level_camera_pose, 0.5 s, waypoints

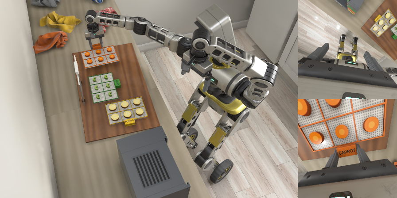R -330 1257 1438, 2 100 -6, -95 0 -31, 51. L 178 901 826, 0 100 0, -64 0 77, 110. Base. Camera 1330, 0 78 63, 100 0 0
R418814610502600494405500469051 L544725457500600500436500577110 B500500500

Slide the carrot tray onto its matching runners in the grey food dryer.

R418798609502600493405500469039 L544725456
